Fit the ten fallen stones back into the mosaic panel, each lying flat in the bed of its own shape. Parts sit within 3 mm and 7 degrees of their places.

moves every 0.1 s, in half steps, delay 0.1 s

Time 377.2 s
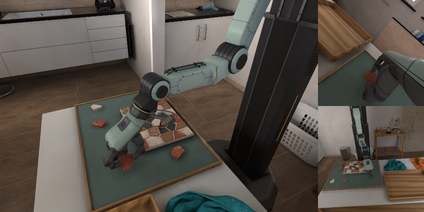C534 R475625357499600498414498449025t523525629i522586631m508552579r486549570e569567428

R535494579502562501500
R537494584503566499500i502489496m500501499r500502499
R542496588501570498500
R543498591502572501500
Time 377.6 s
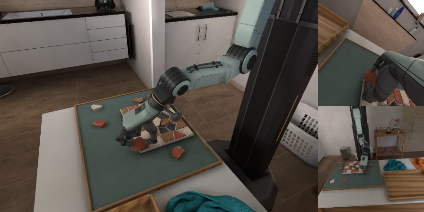C534 R483624375498600499400498495025t523525629i522586631m508554577r486551568e581571436

R542498593503574499500
R542500593503574499500
R542500593503572499500
R542502593503572499500
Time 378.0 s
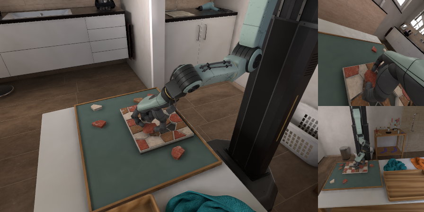C534 R492623396498600499413499548026t523525629i523586631m508554576r486552567e588572441

R541504590503572499500
R536508580503564497500
R529510562502550496500
R520510541501532498500
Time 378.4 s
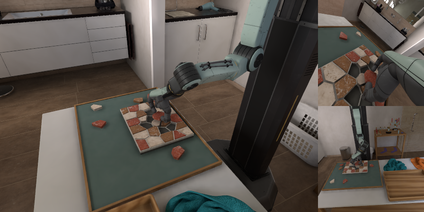C534 R501624415498600500449499586026t523525629i523586631m508554576r486552567e590572443

R510510523503518499500
R504506510503508499500
hold
hold
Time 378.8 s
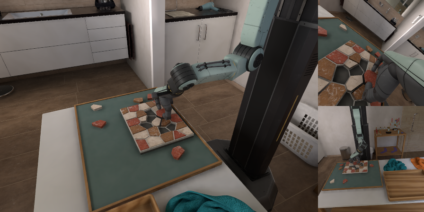C534 R504626421499600501464499593026t523525629i523586631m508554576r486552567e590572443

hold
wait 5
R500504500500502500500
R500508500500506500500
R500510500
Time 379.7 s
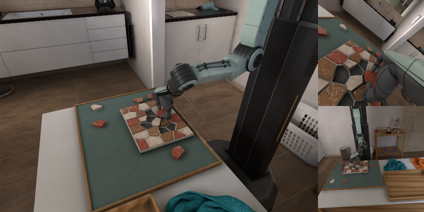C534 R504627421499600501464499593026t523525629i523586631m508554576r486552567e590572443

R500512500
R500510500
R500506500
hold
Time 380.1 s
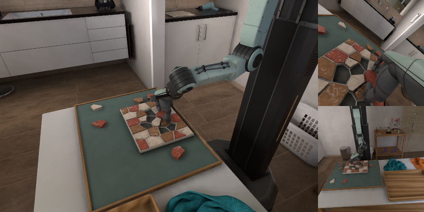C534 R504629421499600501466498594026t523525629i523586631m508554576r486552567e589572443

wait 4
Rt500505498i501494498
Rt500501500i500499500
Rt500499500i500501500
hold
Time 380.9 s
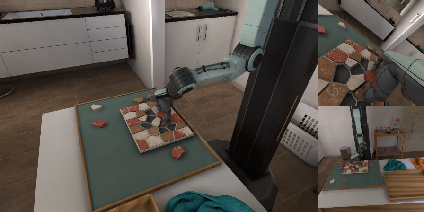C534 R504629421499600501466498594026t523525630i523586631m508554576r486552567e589572443

Rt500498500i500502500
Rt500498500i500503500
Rt499496501i499504501
Rt499496501i499504501
Ri499504501
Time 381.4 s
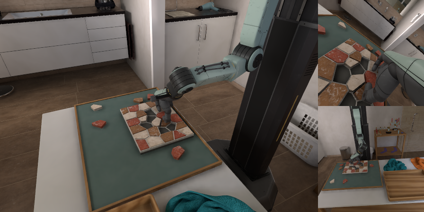C534 R504629421499600501466498594028t523523629i523587630m508554576r486552567e589572443

hold
Rt500498501
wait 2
R499486502
R498468506
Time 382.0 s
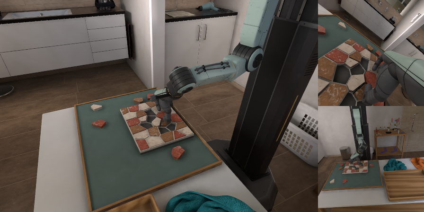C534 R504629421499600501466499594033t522520630i522590631m508554576r486552567e589572443

R483460519t500502499i500499499m500499505r500498504
R470464535t500503498m500500507r500497508
R470476535m500500507r500497508
R479488526t500502499i500499500m500500507r500499506
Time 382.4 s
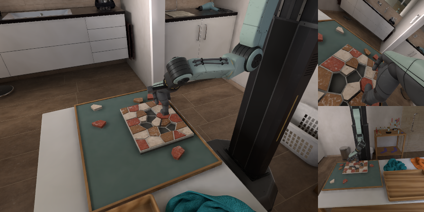C534 R500621425499600501466499594032t522521630i522591631m508553581r486550572e588572443

R488494513m500499506r500500504
Rr500500503
hold
Rm500500501
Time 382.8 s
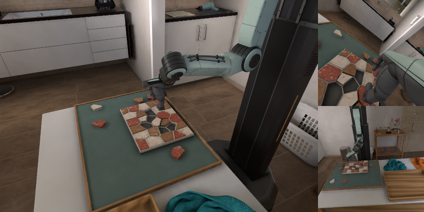C534 R497620429499600501466499594029t522523629i522590631m508553589r486549579e587572442

hold
Rt500498504i499504506
Rt501489515i498515516
Rt500476519i498527517
Rt500471513i499528509
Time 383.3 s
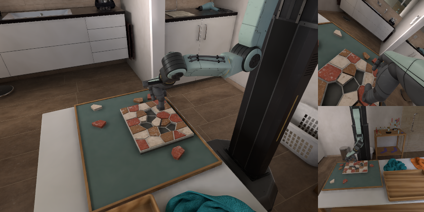C534 R497620429499600501466499594036t522519635i520597640m508553589r486549579e587572442

Rt499478504i500516501
Rt498490499i501506499
Rt497495499
Rt498497499i500501500
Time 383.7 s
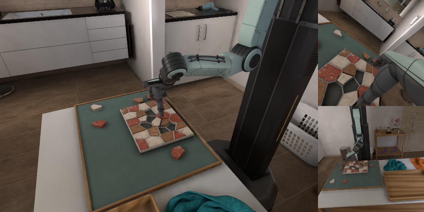C534 R497620429499600501466499594080t521490648i520624648m508553589r486549579e587572442

hold
hold
R496490505500494500500t500506502i500498501
R490480513500486500500t500510501i500495501
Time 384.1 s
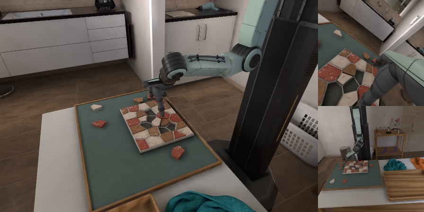C534 R497620429499600501466499594083t519487647i520625648m508553589r486549579e587572442

R481478525500470500500t500512501i500492502
R470484535500456500500t500511500i500491501
R464492546500448500500t500510499i500490500
R461498549500442500500t500510500i500490500
